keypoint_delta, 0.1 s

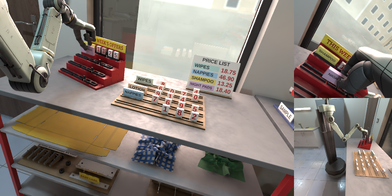R -298 246 1001, 15 97 21, 55 -25 79, 0, tips 20 42 149, 22 70 150, 8 53 78, -13 51 69. Base. Camera 1269, 6 46 89, 99 -14 0

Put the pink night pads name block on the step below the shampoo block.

R472505537502499502498501494t501506498i501496499m500500500r500500501 B500500500
